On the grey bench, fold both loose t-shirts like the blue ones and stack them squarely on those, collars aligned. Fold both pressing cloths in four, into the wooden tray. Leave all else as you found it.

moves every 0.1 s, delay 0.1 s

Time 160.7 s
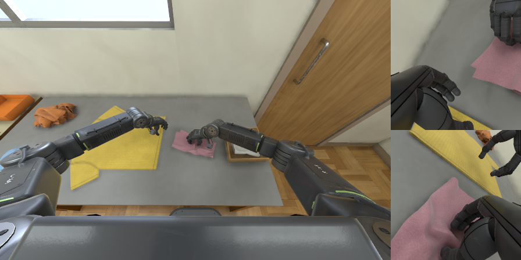C555 R499662342498600500405498531031t513520603i517561605m503566604r490564602l477565592e576596291 L453648354495600493442492419040t512487604i518434605m503434605r489435602l477433592e395583283 E500554

Rt500493502i500504501r500503500l500504500
R501502498500500501500t500492502i500505501m500501501r500504500
Rt500493501i501503500m500499500r500501500l500501500
Rt500493501
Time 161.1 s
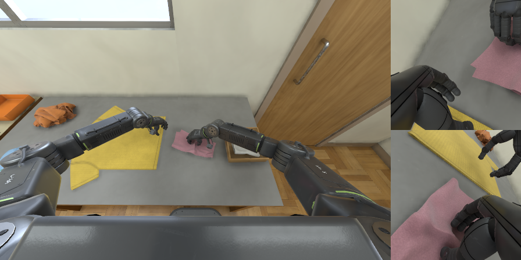C555 R499662342498600501405498531034t512519604i517565606m503566605r490566602l477568592e577597291 L453648354495600493442492419040t512487604i518434605m503434605r489435602l477433592e395583283 E500554

Rt500492501
Rt500491501
hold
Rt501491500
Rt501491500
hold
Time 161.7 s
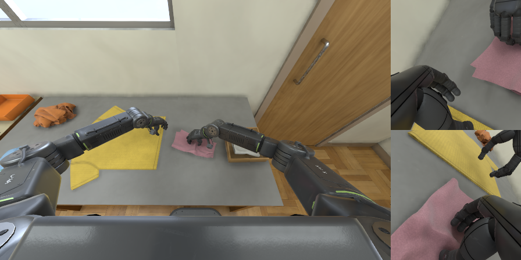C555 R499662342498600501405498531038t512515604i518565605m503565605r490565602l477567592e577597291 L453648354495600493442492419040t512487604i518434605m503434605r489435602l477433592e395583283 E500554

hold
hold
Rt500503500i499498500m500499500r500495500l500495500
Rt501509500i499496500m500498500l500494500
Rt501514498i499493499m500497499
